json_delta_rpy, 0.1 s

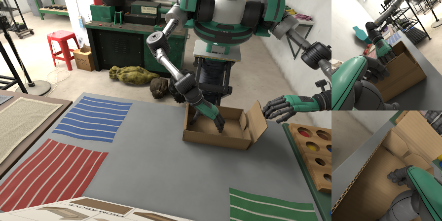R 572 -38 816, 1 2 -100, -4 100 2, 96, tips 15 -12 123, 21 106 124, 4 107 125, -13 107 122, -28 103 103. L 563 200 907, 2 -42 -91, -3 91 -42, 55, tips 15 -12 124, 21 -82 125, 4 -82 125, -12 -82 122, -28 -84 109. Base. Camera 1157 -123 1357, -75 -12 -65, -19 98 5

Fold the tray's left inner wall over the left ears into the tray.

{"left": {"position": {"x": 0.3, "y": -9.9, "z": 1.5}}}
